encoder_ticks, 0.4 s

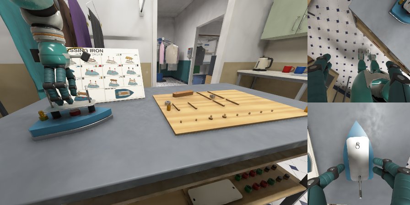R joints 118 -22 114 75 89 89 0, 560 -147 101, -2 1 -100, -87 50 2, 64, tips 0 -41 140, 12 40 142, -12 40 142. L joints 102 64 -44 119 -62 112 -3, 338 155 308, 0 0 -100, 0 -100 0, 126, tips 0 75 145, 12 -74 147, -12 -74 147. Torso joints 465. Base. Head -52 23. Camera 165 -73 210, 57 -72 -39, -78 -62 0
3387,1798,3345,2903,3062,3064,2047,64,0,-41,140,12,40,142,-12,40,142,3208,2773,1545,3405,1341,3319,2009,126,0,75,145,12,-74,147,-12,-74,147,465,0,0,2048,1461,2309

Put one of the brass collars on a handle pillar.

3390,1799,3344,2903,3060,3068,2048,78,0,-52,145,12,49,145,-12,50,145,3208,2773,1545,3405,1341,3319,2009,126,0,75,145,12,-74,147,-12,-74,147,465,0,0,2048,1462,2309
